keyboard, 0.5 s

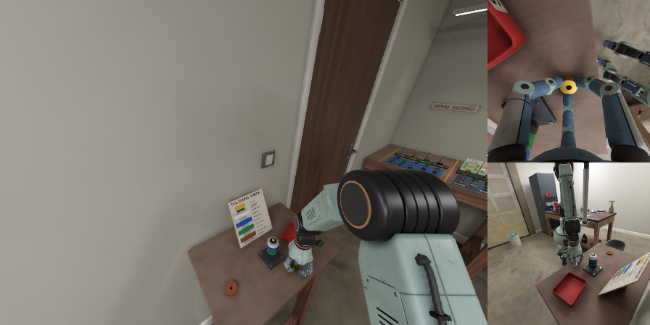R 216 688 401, 0 100 0, -21 0 -98, 21, tips 0 -19 145, 15 11 146, -17 8 146. Base. Camera 702, 0 45 89, 100 0 0

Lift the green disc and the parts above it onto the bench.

> z8 thumb 1 -10 3 index 15 10 6 middle -14 4 5
